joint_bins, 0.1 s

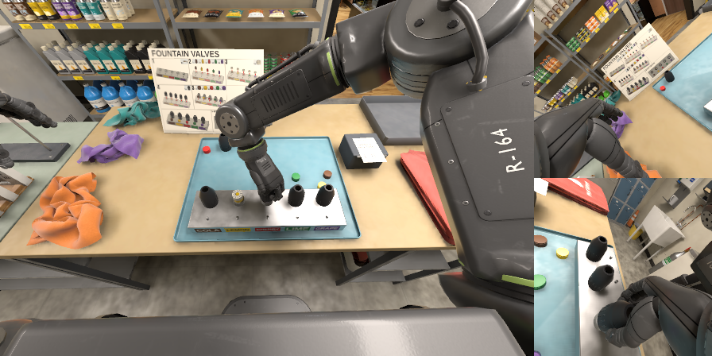R joints 120 -1 -129 94 138 -79 -156, 403 -9 117, 11 11 -99, -72 -67 -16, 38, tips 13 13 105, 20 64 105, 5 64 105, -8 36 47, -18 35 43. L joints 45 114 -24 124 103 -65 24, 382 402 307, 0 0 -100, -100 0 0, 81, tips 13 10 103, 18 -89 104, 3 -89 105, -11 -90 102, -24 -88 86. Torso joints 666. Base. Head -1 53. Camera 127 0 528, 60 -2 -80, -2 -100 0

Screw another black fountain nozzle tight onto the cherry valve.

124 129 129 127 124 128 130 72 128 128 128 128 128 128 128 128 128 128 128 128 128 128 128 128 128 129 128 128 128 128 255 128 128 128 128 128 128 128 128 128 128 128 128 128 128 128 127 128 128 128 128 128
